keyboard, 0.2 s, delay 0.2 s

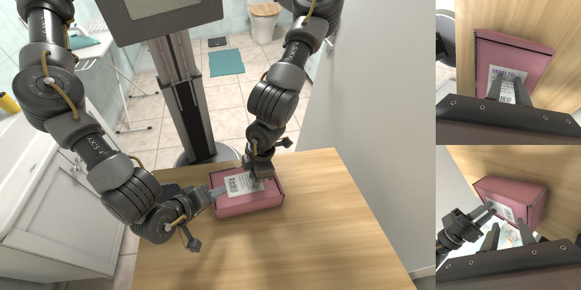R -65 527 263, 55 62 56, -68 72 -13, 38. L 48 563 325, -11 99 -5, 18 -3 -98, 26. Base. Camera 645, -9 76 64, 99 12 0

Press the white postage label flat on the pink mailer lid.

R> a1 r2 s2 z12 L> a25 r2 s4
